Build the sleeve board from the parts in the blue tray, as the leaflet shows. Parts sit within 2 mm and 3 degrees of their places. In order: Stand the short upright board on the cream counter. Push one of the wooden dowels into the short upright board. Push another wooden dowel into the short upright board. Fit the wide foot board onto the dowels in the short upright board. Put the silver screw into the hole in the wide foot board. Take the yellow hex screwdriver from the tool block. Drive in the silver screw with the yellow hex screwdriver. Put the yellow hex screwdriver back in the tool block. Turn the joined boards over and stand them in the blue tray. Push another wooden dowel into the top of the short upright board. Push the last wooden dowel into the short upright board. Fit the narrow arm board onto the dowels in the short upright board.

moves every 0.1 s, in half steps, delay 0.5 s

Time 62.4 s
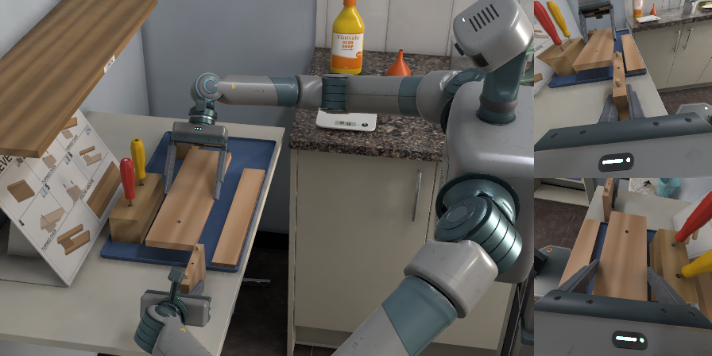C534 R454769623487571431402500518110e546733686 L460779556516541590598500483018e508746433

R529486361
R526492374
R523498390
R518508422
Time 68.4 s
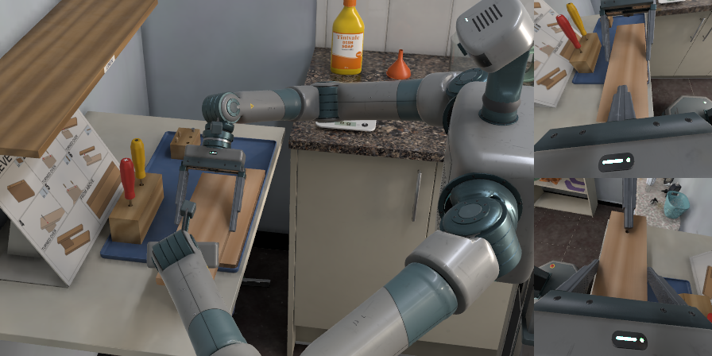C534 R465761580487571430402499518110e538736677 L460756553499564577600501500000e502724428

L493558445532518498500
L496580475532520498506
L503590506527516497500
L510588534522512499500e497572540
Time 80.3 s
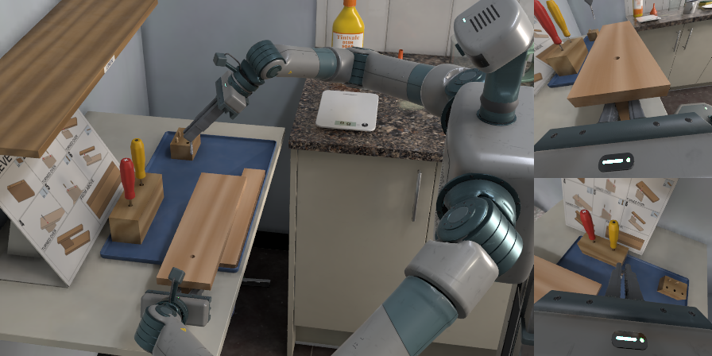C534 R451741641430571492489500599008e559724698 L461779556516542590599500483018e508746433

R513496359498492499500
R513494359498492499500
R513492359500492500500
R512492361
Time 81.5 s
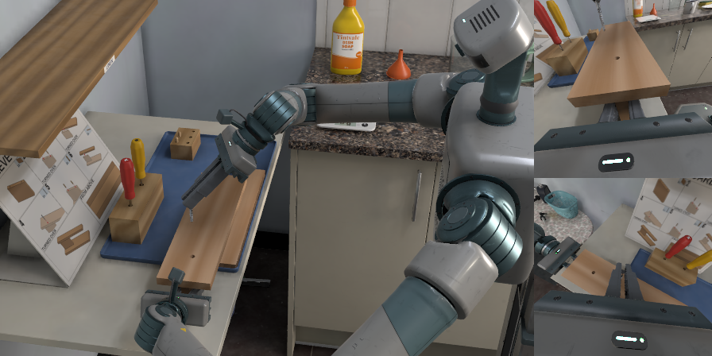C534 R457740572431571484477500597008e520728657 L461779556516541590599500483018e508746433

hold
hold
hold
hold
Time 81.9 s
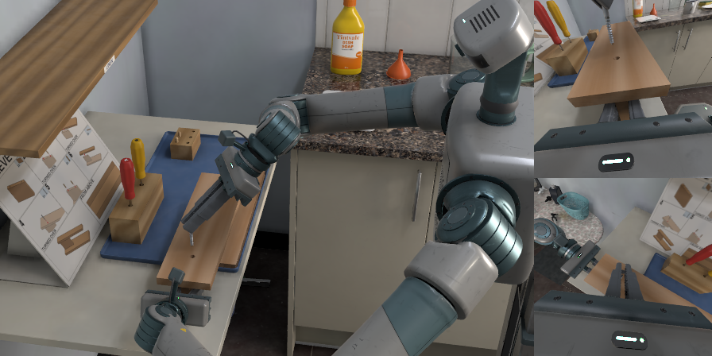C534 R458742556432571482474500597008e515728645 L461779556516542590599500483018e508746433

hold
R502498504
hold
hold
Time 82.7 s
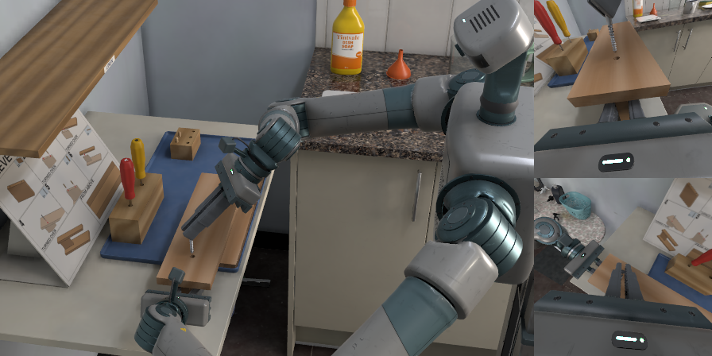C534 R458744553432570481474500596008e514729643 L461779556516541590599500483018e508746433

R503498502
hold
hold
hold
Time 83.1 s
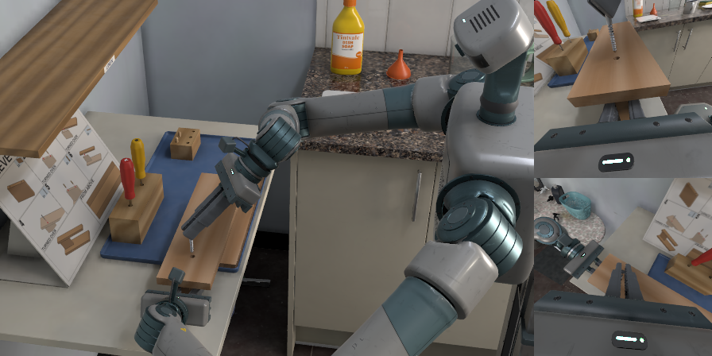C534 R458744554432570481474500596008e514729643 L461779556516541590599500483018e508746433

hold
hold
hold
hold
hold
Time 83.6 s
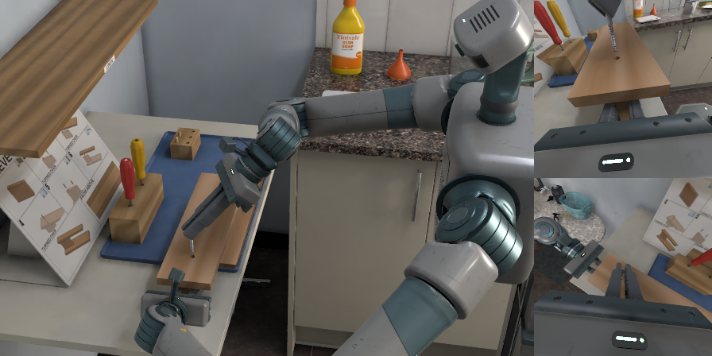C534 R458744554432570481474500596008e514729643 L461779556516541590599500483018e508746433

hold
hold
R502504501
R502508501
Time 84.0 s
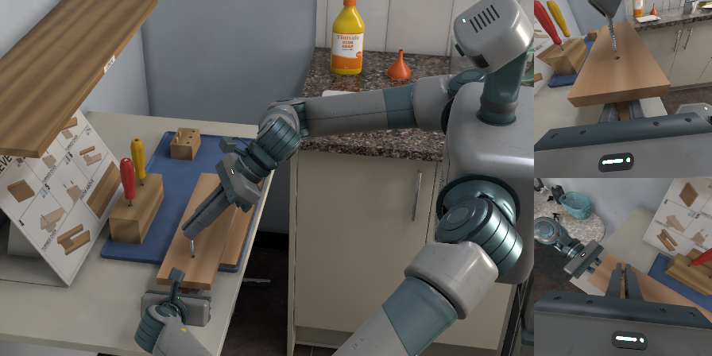C534 R458744554432570481474500596008e514729643 L461779556516542590599500483018e508746433

R502516501
R502518501499500502500
R503522502
R504522500
R504522500
R502520501
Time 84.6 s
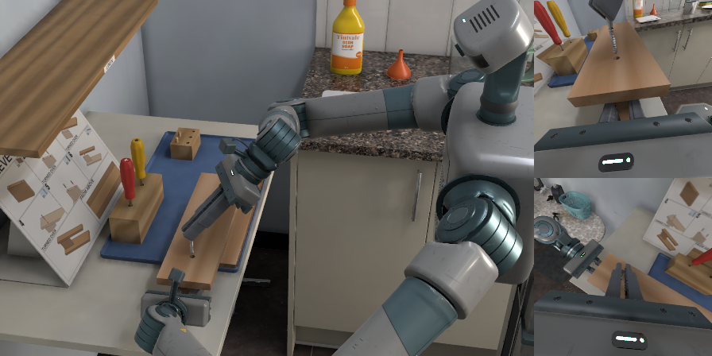C534 R458744554432571481474500596008e514730643 L461779556516541590599500483018e508746433

R502516501
R502510501500500500522
hold
hold
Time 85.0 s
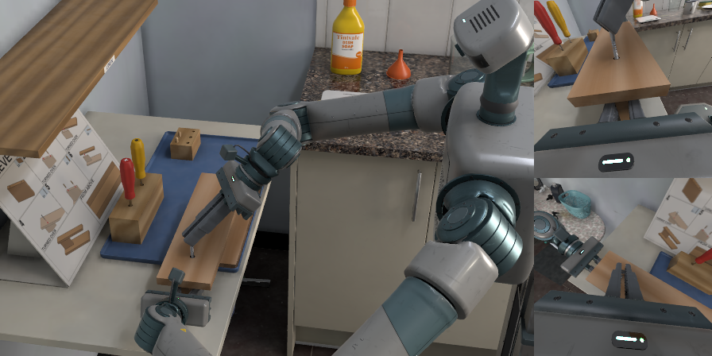C534 R458748554431570481474500596008e516732644 L461779556516541590599500483018e508746433

hold
hold
hold
R500482507
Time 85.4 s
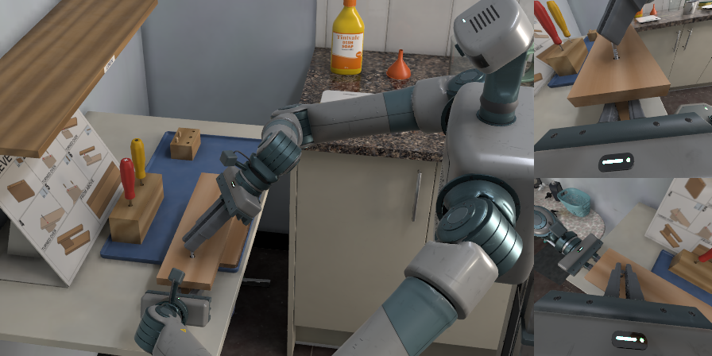C534 R458751554431570481474500596026e517735644 L461779556516541590599500483018e508746433

R498468515
R491458539
R482460566500498500505
R472468595
R461474617500496500512
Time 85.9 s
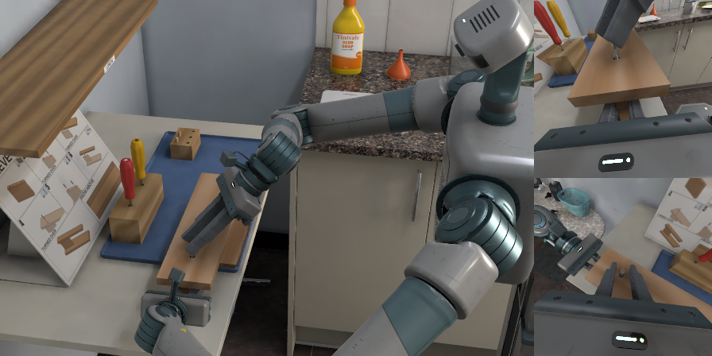C534 R458751554431570481474500596030e517735644 L461779555516541590599500483018e508746433

R459482629500496500500
R457484635500496500507
R456484637500496500500
R456484637500496500500
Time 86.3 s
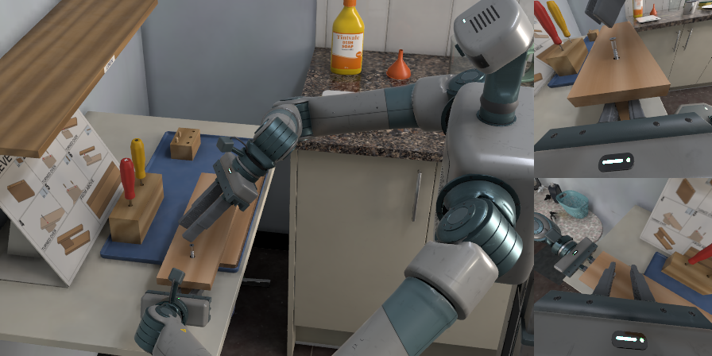C534 R456745560431570481473500596035e517731648 L461779555516541590599500483018e508746433

R456484637500496500500e559476581
R456484637500496500500
R456484637500496500500
R457486635
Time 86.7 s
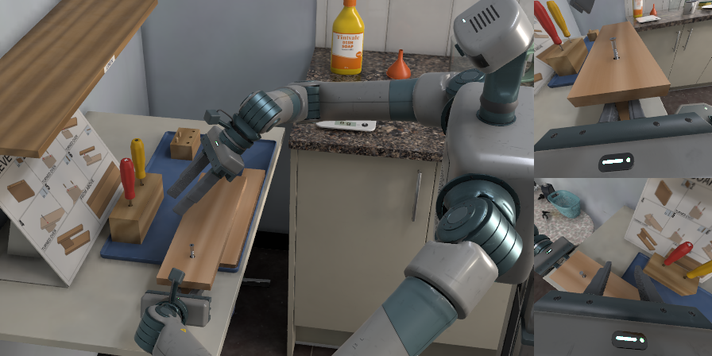C534 R449743581432570479471500596054e525728664 L461779555516541590599500483018e508746433

R457486632500496500500
R460486627
R464486611
R472488590500498500500
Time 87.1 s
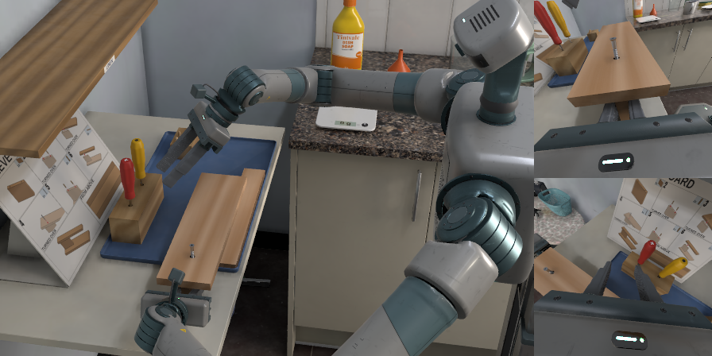C534 R441740603433571478469500595054e534725678 L461779555516541590599500483018e509746433

R483492557
hold
hold
hold
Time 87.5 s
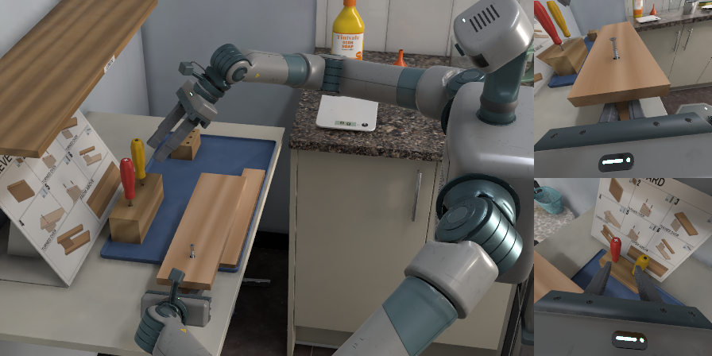C534 R433738624434571476466500594054e542722686 L461779555516541590599500483018e509746433

hold
hold
hold
hold
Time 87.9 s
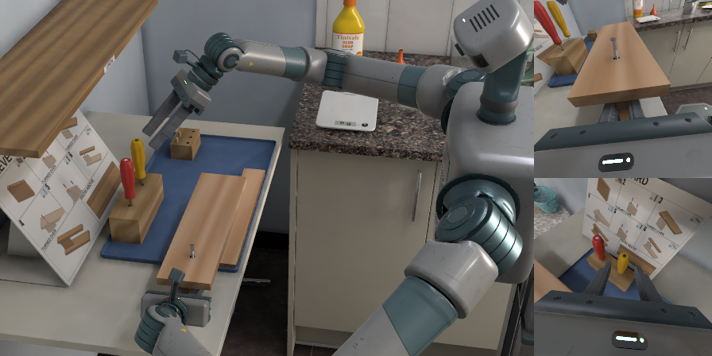C534 R430737634434571475465501594054e544720689 L461779555516541590599500483018e509746433

R502498497
hold
hold
hold
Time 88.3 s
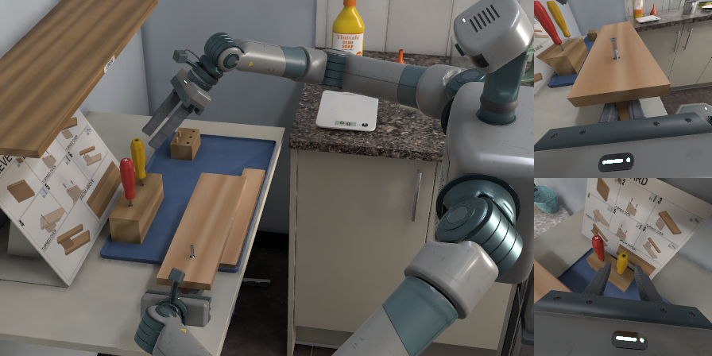C534 R430737634434571476466500594054e544720689 L461779555516541590599500483018e509746433

hold
hold
hold
hold
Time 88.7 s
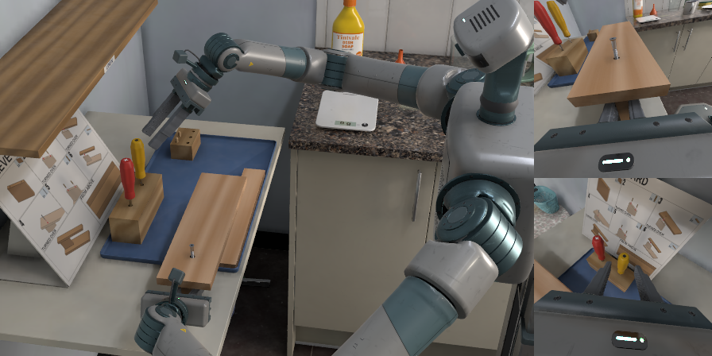C534 R430737633434571476466500594054e544720689 L461779555516541590599500483018e509746433

R495506497
R487514495501500503500
R477526491
R471532490
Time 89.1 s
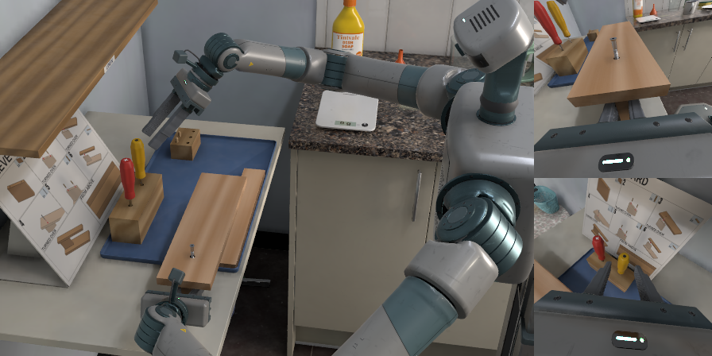C534 R430737633434571476466500594054e544720689 L461779555516541590599500483018e509746433

R467536490
R466538487
R469534489
R476528490
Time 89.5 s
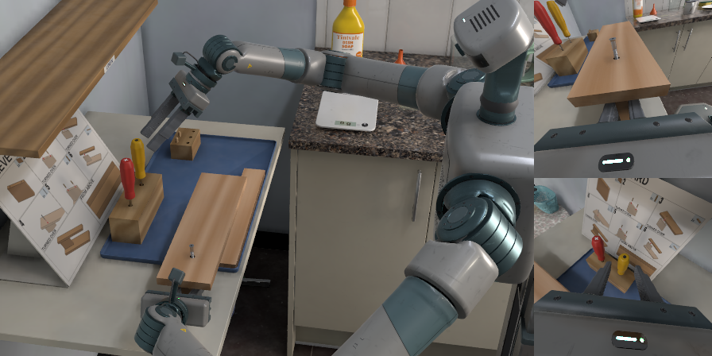C534 R429739633434571476466500594054e543720688 L461779555516541590599500483018e508746433

R485516494
hold
R498500499
R500500500500500500460
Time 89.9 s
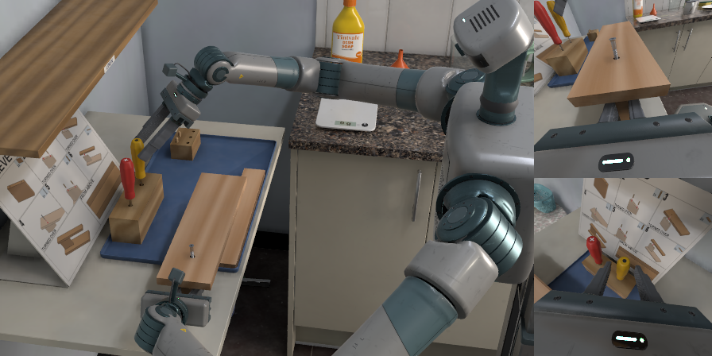C534 R423745631433571476466500594054e540723685 L461779555516541590599500483018e508746433

R503498499500500500460
R503498499500500500460
R503498499500500500473
hold
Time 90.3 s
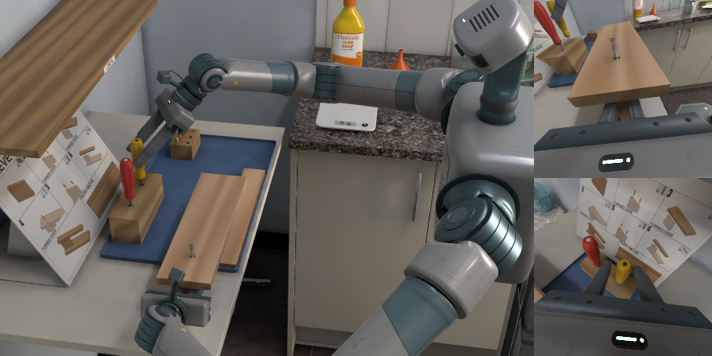C534 R420748630433571476466500594054e539725683 L461779555516541590599500483018e508746433

hold
R502480501
R502460501
R502434501
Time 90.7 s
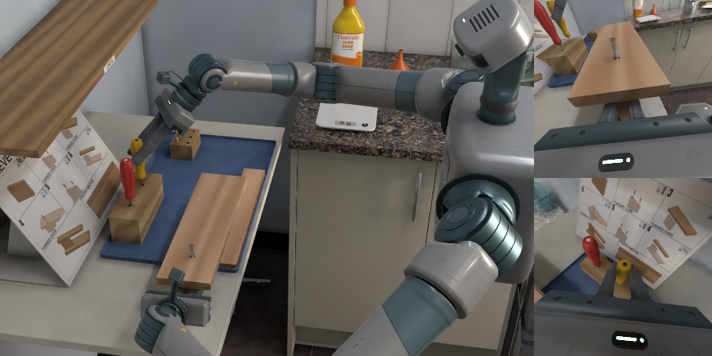C534 R420748630433571476466500594027e538725682 L461779555516541590599500483018e508746433

R503420499
R504414498
R507412492
R514420476500498500500
